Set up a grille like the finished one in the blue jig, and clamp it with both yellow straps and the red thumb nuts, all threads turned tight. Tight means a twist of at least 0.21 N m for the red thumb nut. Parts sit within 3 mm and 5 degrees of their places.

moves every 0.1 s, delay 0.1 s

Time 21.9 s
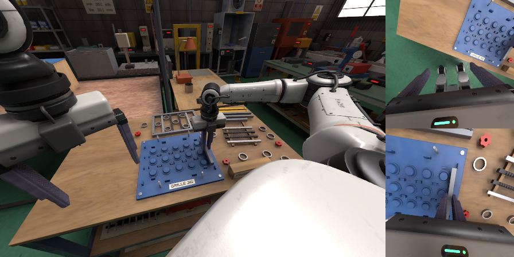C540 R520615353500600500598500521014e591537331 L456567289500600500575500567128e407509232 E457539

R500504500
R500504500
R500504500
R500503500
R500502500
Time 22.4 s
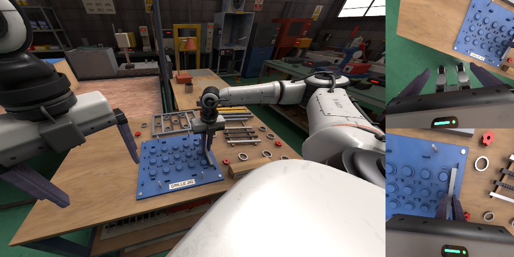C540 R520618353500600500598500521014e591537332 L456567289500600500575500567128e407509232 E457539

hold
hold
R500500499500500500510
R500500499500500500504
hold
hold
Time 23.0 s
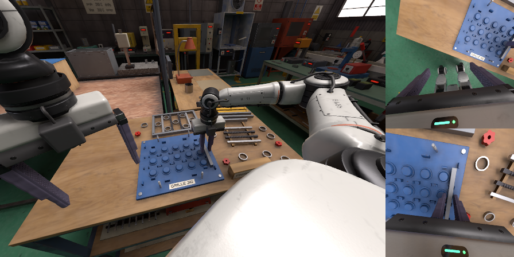C539 R520619353500600500598500521020e591538332 L456567289500600500575500567128e407509232 E457539

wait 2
R500499500
R500494500
R501486501500499500500e502494498
R505475502500497500500
R512469504500492500508
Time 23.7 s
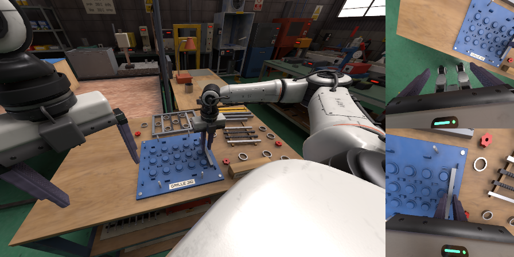C539 R521614353500600500598500522018e591536331 L456567289500600500575500567128e407509232 E457539

R524476507500482499500
R533486510500474499500
R535494512500470500500
R534498511500469500500
R534500511500469499500
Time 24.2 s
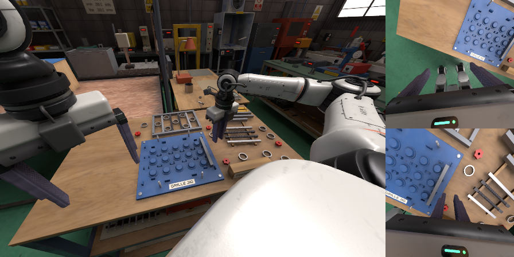C539 R535605358500600500581500559026e601539324 L456567289500600500575500567128e407509232 E457539

R535501511500469499500
R535501511500469500500
R534500511500469500500
R534500511500469499500
R535501512500469499500e510510486
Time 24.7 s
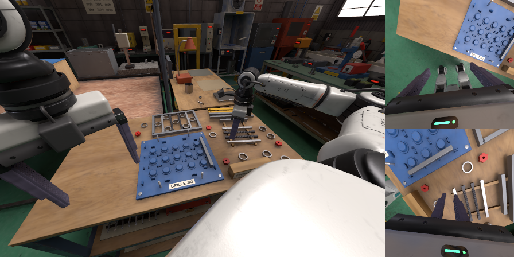C539 R554605363499600500535500594026e610543315 L456567289500600500575500567128e407509232 E457539

R538504512500472500500
R536508512500478500500
R525514508501487499500
R512515504
R505510502500499499500
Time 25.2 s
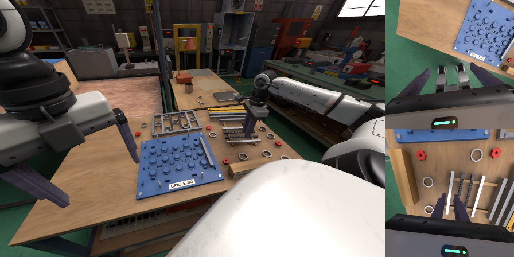C539 R571610368500600500497500600026e615547307 L456567289500600500575500567128e407509232 E457539

R501505501
hold
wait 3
R500500500
hold
hold
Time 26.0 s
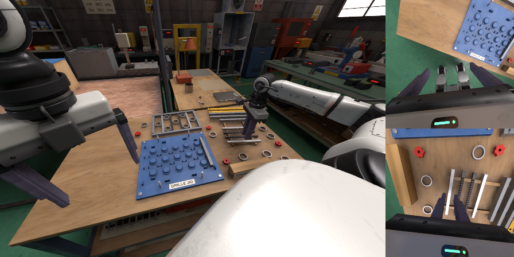C539 R572612368500600500497500600026e615547307 L456567289500600500575500567128e407509232 E457539

R500503500
R501507499
R501513499
R500516499
R500515500
R500511500
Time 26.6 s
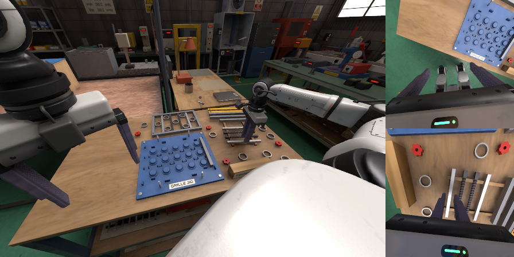C539 R572618368500600500497500600026e616547307 L456567289500600500575500567128e407509232 E457539

R500506500
R500502500
R500501500
R500500500500500500474
R500500500
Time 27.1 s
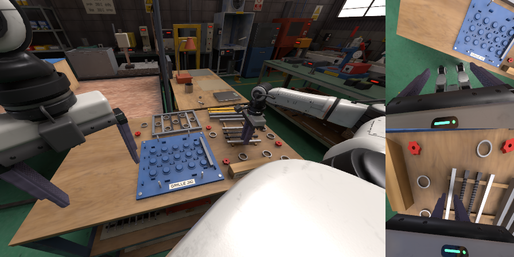C539 R572620368500600500497500600026e616547307 L456567289500600500575500567128e407509232 E457539

hold
hold
R500499500
R500495500e500505499
R500489500e501504498
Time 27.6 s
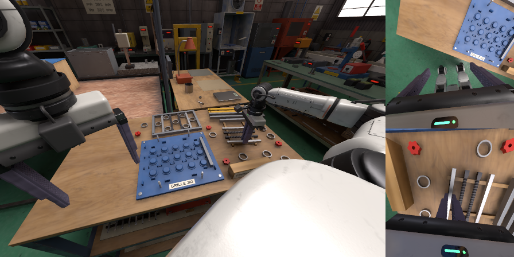C539 R572620368500600500497500600011e616547307 L456567289500600500575500567128e407509232 E457539

R499479500e500501500
R496470499500502500500
R484467495500509500500
R471470492500516500500
R465481490500521500500
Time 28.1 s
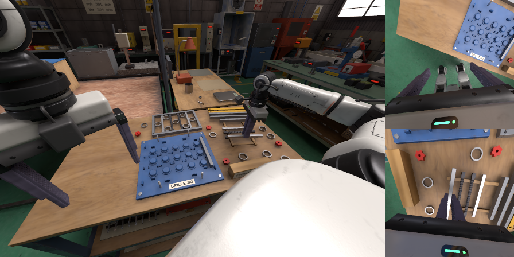C539 R569608367500600500503500600011e615547308 L456567289500600500575500567128e407509232 E457539

R464493489500524500500
R465499489500525500500
R465500489500525501500
R464500489500525501500
R464500490500525501500
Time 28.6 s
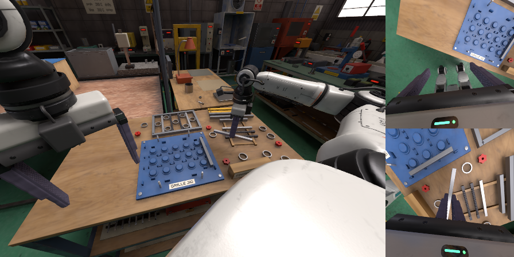C540 R550603362500600501545499589011e609543316 L456567289500600500575500567128e407509232 E457539

R464499490500525501500
R465499489500525500500
R465499489500525500500
R464499490500525501500e475488517
R464499489500525501500e473487517
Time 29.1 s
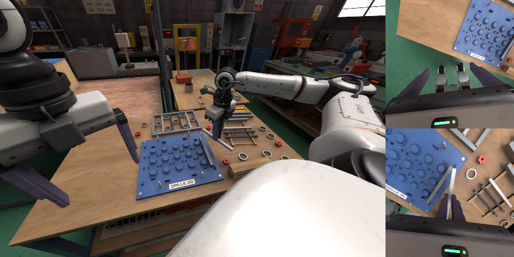C539 R530603357501600501580499560011e599538326 L456567289500600500575500567128e407509232 E457539

R463501490500524501500e472487516
R461510488500521500500
R462518489500516500500
R475523492500509501500
R490521497500503501500
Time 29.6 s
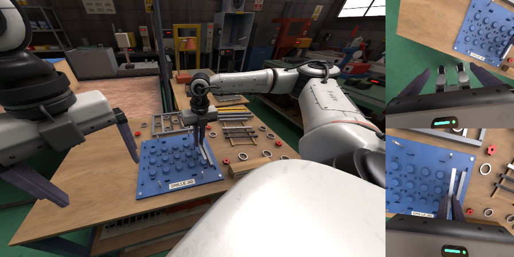C539 R509608351501600500597499523011e582532336 L456567289500600500575500567128e407509232 E457539

R498514500
R500506500
R500502500
hold
hold
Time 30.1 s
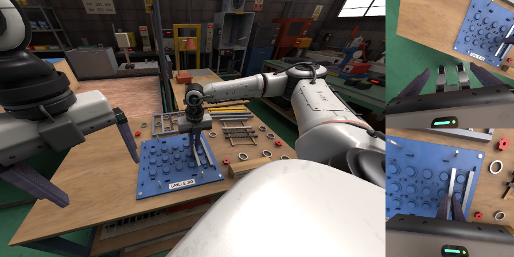C539 R507614350500600500598500521011e579533337 L456567289500600500575500567128e407509232 E457539

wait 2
R500500500
R500502500
R501505500
R501506500
R500505500
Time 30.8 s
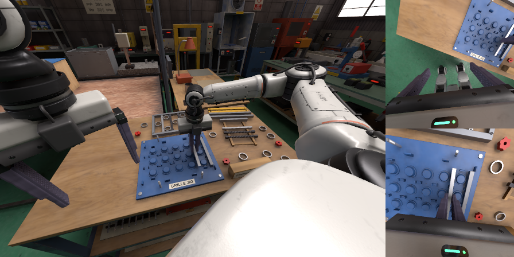C539 R507616350500600500598500521011e579533338 L456567289500600500575500567128e407509232 E457539

R500505500
R500505500
R500503500
R500501500
R500500500
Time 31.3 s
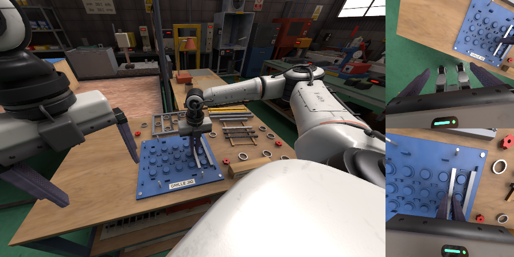C539 R507619350500600500598500521011e579534338 L456567289500600500575500567128e407509232 E457539

hold
hold
R500500500500500500510
R500500500500500500505
hold
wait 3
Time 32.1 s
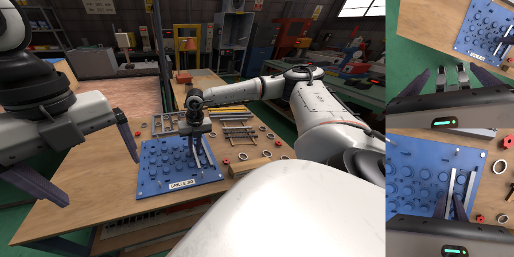C539 R507619350500600500598500521016e579534338 L456567289500600500575500567128e407509232 E457539

R500498500
R500493500
R501484501500499500500
R504474503
R512471508500495500510
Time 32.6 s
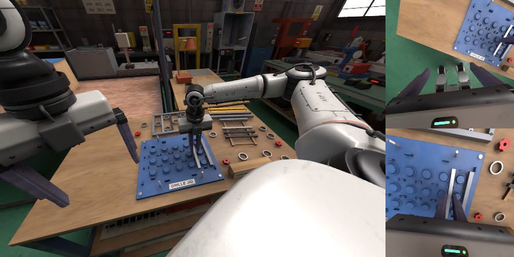C539 R507614351500600500598500522016e579534337 L456567289500600500575500567128e407509232 E457539

R525477519500487500500
R536486527500480500500
R540494530500474500500
R540499530500471499500
R540500529500470499500
